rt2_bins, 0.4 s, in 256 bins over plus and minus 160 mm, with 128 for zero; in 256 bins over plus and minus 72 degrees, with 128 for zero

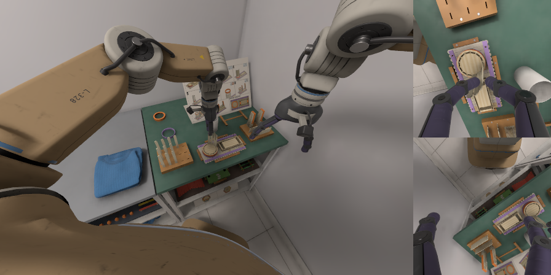R 399 -94 267, 0 0 -100, 0 100 0, 126, tips 0 -74 146, 0 74 147. L 499 151 126, -1 -1 -100, 87 49 -1, 7, tips 0 13 146, 0 -11 146. Base. Head 19 50. Camera 94 25 587, 61 21 -77, 32 -95 0

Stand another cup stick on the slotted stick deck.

0 128 128 128 128 128 128 0 128 128 128 128 128 128 105 174 143 128 127 138 227 128 128 128 128 128 128 128 128 128 128 128
